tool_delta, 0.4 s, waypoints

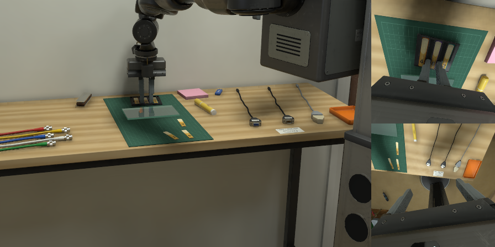R 231 249 1592, 0 100 0, 81 0 58, 110. L -110 538 1773, 0 100 1, 99 0 17, 16. Base. Camera 555, 0 33 94, 100 -1 0

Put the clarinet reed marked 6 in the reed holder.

R500500500 L499500486 B500500500
